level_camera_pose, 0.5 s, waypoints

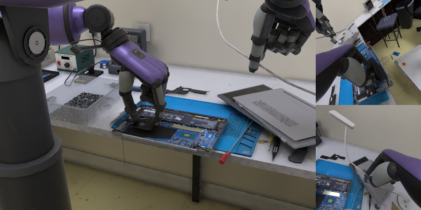R 269 340 957, -26 95 14, 59 5 80, 0, tips 23 71 217, 30 92 219, 11 79 110, -18 75 98, -39 73 89. L -56 527 986, 0 100 0, -91 0 40, 23, tips 26 -48 218, 27 -116 220, 12 -79 109, -17 -74 98, -39 -73 89. Camera 577, -1 44 90, 100 3 0
R567585489474595514559505580000t500500500i500500500m500500500r500500500l500500500 L486632497500600500409500540023t500500500i500500500m500500500r500500500l500500500

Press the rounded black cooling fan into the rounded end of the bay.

Rt500510497i501490497r500501499l501499500 L486632496500600500409500541008t501486497i502514497m500501500l501500500
